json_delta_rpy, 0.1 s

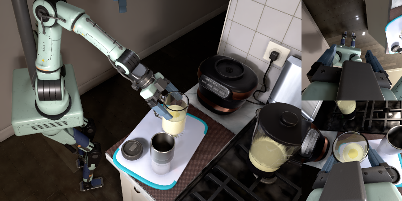R 369 -462 174, 58 -49 -65, -69 -72 -7, 88. L 297 -19 353, 0 0 -100, 0 -100 0, 94. Camera 78 -1032 868, 23 65 -72, 95 -32 2

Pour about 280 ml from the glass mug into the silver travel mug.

{"right": {"position": {"x": -3.7, "y": -6.3, "z": 5.3}, "rotation": {"roll": 2.3, "pitch": -2.2, "yaw": -0.1}, "grip": 0.83}}
